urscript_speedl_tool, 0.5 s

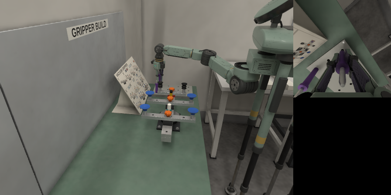R 94 563 1451, 0 100 0, 74 0 68, 18. Base. Camera 644, -1 45 89, 100 1 0

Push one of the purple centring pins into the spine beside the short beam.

speedl(in_tool([-0.173, -0.094, -0.130, 0.00, 0.00, -0.09]), a=5)
rq_move(254)
set_base([0.000, 0.000, 0.000])
